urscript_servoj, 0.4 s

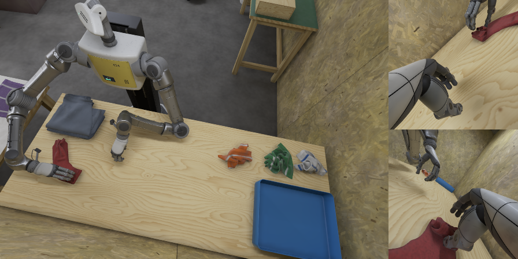R joints 48 48 -44 76 133 -59 -78, 673 -156 52, 4 55 -83, 6 83 55, 58, tips 12 13 134, 24 88 135, 6 87 135, -12 85 132. L joints 30 33 -50 138 16 -102 59, 499 97 71, 0 0 -100, -98 21 0, 43, tips 14 -21 134, 25 -80 135, 6 -81 135, -11 -81 131. Torso joints 690. Base. Camera 766 507 1150, -43 -1 -90, -17 98 8
servoj([0.8337, 0.8392, -0.7652, 1.3291, 2.3156, -1.0338, -1.3588]) # right
rq_move(112) # right
set_thumb([0.012, 0.013, 0.134]) # right
set_index([0.024, 0.088, 0.135]) # right
set_middle([0.006, 0.087, 0.135]) # right
set_ring([-0.012, 0.085, 0.132]) # right
servoj([0.5238, 0.5783, -0.8731, 2.4005, 0.2762, -1.7808, 1.0349]) # left
rq_move(149) # left
set_thumb([0.014, -0.021, 0.134]) # left
set_index([0.025, -0.080, 0.135]) # left
set_middle([0.006, -0.081, 0.135]) # left
set_ring([-0.011, -0.081, 0.131]) # left
set_torso([0.690])
set_base([0.000, 0.000, 0.0000])

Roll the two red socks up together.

servoj([0.9547, 0.8984, -0.9338, 1.4532, 2.1478, -0.9528, -1.1351]) # right
rq_move(121) # right
set_thumb([0.013, 0.015, 0.134]) # right
set_index([0.024, 0.086, 0.135]) # right
set_middle([0.006, 0.086, 0.135]) # right
set_ring([-0.012, 0.086, 0.132]) # right
set_middle([0.006, -0.080, 0.135]) # left
